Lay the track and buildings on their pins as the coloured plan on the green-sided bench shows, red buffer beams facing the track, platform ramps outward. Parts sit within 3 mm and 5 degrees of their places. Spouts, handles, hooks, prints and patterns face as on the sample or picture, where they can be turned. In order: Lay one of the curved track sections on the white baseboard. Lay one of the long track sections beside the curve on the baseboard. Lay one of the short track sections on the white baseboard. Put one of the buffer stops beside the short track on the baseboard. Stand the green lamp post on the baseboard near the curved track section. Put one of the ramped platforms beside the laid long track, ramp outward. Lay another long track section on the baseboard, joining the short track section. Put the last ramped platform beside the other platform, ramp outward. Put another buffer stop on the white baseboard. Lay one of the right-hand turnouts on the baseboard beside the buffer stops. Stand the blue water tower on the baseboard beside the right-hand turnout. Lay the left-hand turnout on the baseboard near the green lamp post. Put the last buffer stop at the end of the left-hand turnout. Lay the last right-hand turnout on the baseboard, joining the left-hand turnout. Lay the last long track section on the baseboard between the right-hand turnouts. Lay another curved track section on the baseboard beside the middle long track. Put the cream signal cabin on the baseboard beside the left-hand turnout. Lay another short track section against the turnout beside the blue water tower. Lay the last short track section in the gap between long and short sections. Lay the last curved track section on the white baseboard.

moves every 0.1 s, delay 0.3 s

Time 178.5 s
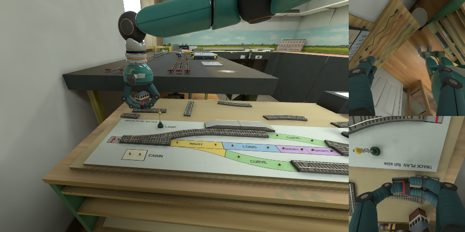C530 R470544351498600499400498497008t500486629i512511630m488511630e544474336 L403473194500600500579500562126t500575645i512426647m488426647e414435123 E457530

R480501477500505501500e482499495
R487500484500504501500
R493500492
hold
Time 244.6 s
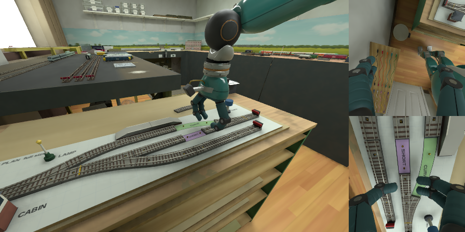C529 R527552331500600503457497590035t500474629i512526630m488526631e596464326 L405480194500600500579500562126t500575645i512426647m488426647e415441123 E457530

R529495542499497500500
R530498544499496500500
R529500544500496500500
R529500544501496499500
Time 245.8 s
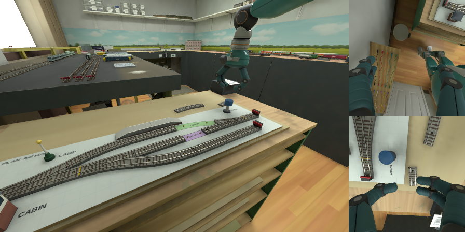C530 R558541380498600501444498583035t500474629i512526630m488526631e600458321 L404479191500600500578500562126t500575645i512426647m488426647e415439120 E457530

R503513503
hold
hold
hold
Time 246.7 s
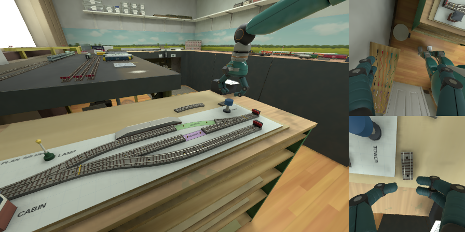C529 R565552390499600502443498582035t500474629i512526630m488526631e597466326 L405480194500600500579500562126t500575645i512426647m488426647e415441123 E457530

R498515502
R500513501
R500509500
R500506500
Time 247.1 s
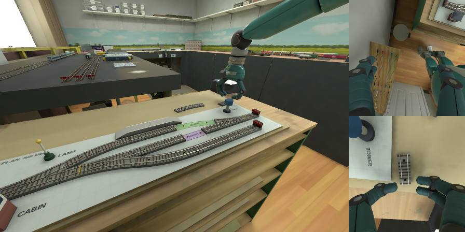C529 R563557391499600502443497582035t500474629i512526630m488526631e595470327 L405480194500600500579500562126t500575645i512426647m488426647e414441123 E457530

R500503500
hold
hold
hold
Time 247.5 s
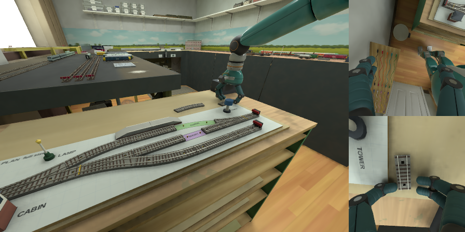C530 R561560389499600502442498582035t500474629i512526630m488526631e592471327 L404478191500600500578500562126t500575645i512426647m488426647e415439120 E457530

hold
R500501499t500500501
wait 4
Rt500503500i500497500m500496499
Rt500505500i500495500m500494499
R500502500
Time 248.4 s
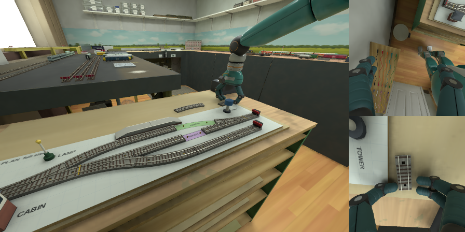C529 R563562391499600502443498582035t500474629i512526630m488526631e593472328 L405480194500600500579500562126t500575645i512426647m488426647e414441123 E457530

Ri500495500m500495500
Rt500502500i500495500m500495500
Rt500502500i500495500m500495500
Rt500503500i500495500m500495500
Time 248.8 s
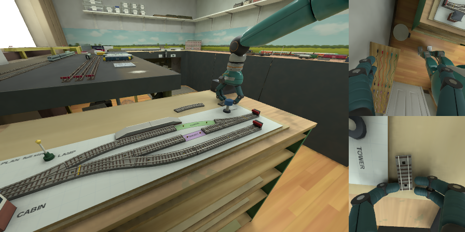C529 R563562390499600502443498582026t500478629i512521630m488521630e593472328 L405480194500600500579500562126t500575645i512426647m488426647e414441123 E457530

Rt500499500i500495500m500500501
Rt500502499i500499499m500498499
R500502500t500503498i500498498
R500501500t500505498i500498499m500496498
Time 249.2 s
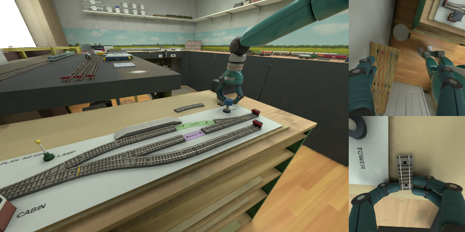C529 R563562391499600502443498582021t500479630i512517631m488517631e594472328 L405480194500600500579500562126t500575645i512426647m488426647e414441123 E457530

R500495500
R500488500
R498475497t500505498i500496499
R495466492500501501500
R490462483500502501500t500506497i500495498m500494498
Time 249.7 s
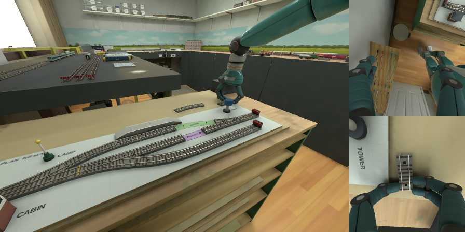C529 R563561390499600502443498582021t500479629i512517630m488517631e594472328 L405480194500600500579500562126t500575645i512426647m488426647e414441123 E457530

R485465472500502500500
R479475463499503500500t500508496i500494497m500493497
R476487457499503500500
R474496453499504500500
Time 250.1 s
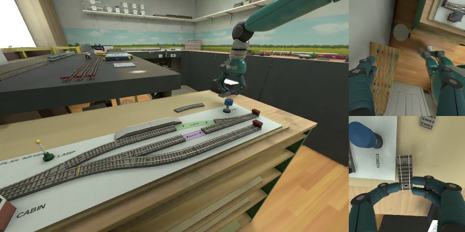C530 R559547385498600502443497582021t500479629i512517631m488517631e597462324 L404478191500600500578500562126t500575645i512426647m488426647e415439120 E457530

R475499452500504500500t500509496i500493497m500492497
R475500452500504501500
R474500452499503501500t500511495i500492496m500491496
R474501452499503500500
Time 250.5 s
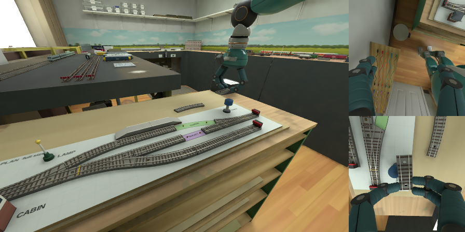C529 R551541369499600502448497585021t500479630i512517631m488517631e604456320 L405480194500600500579500562126t500575645i512426647m488426647e414441123 E457530

R474501453499504500500
R474502454499504501500
R476505456500504501500e490506509
R480515463
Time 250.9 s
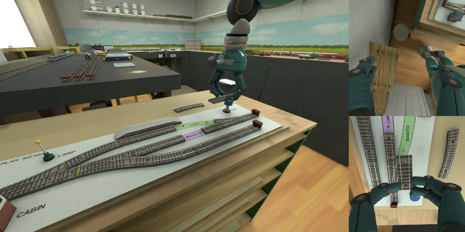C530 R539539346499600503452497587020t500479630i512517631m488516631e604452318 L404478191500600500578500562126t500575645i512426647m488426647e415439121 E457530

R485525473499502500500
R492525484
R497519493
R499510498
